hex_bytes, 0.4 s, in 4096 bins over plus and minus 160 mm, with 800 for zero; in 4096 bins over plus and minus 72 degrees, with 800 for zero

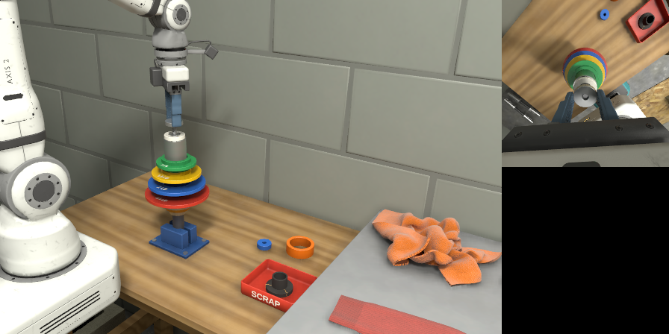R -165 321 1046, 0 100 0, 37 0 -93, 38. Camera 643, 1 38 92, 100 -2 0

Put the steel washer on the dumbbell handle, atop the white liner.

8027FF904800800800BE6
